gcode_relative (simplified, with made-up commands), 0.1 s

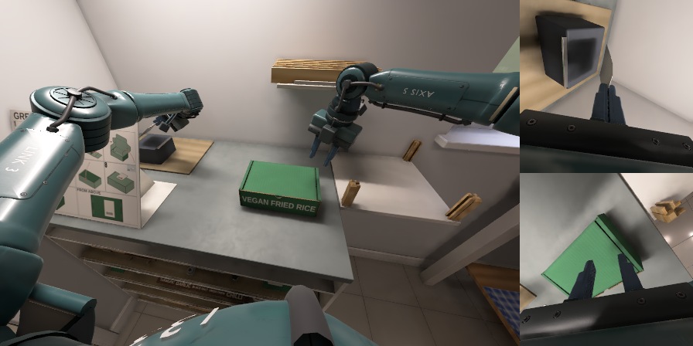R 559 -68 160, 10 13 -99, -47 -87 -17, 36. L 656 518 176, 19 87 -46, -1 47 88, 0. Base. Head 12 40. Camera 113 17 451, 75 16 -64, 20 -98 0

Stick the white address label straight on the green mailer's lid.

T2 G91 G1 X0.0 Y0.0 Z0.0 A0.0 B0.0 C0.0 S0.2
